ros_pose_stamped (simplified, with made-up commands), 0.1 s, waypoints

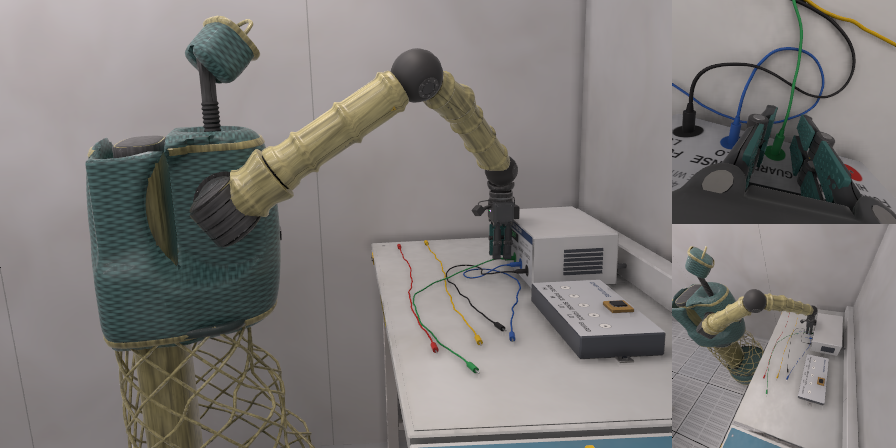R 818 -6 919, -1 0 -100, 16 99 0, 30. Base. Camera 110 -1640 1441, 14 96 -24, 99 -16 -5
pose: {position: {x: 0.8180, y: -0.0060, z: 0.9189}, orientation: {x: -0.082, y: -0.997, z: 0.000, w: 0.003}}
gripper: {position: 0.0296}
base: {forward: 0.0000, left: 0.0000, turn_left: 0.000}

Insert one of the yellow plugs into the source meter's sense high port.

pose: {position: {x: 0.8038, y: -0.0019, z: 0.9506}, orientation: {x: -0.084, y: -0.996, z: 0.000, w: 0.003}}
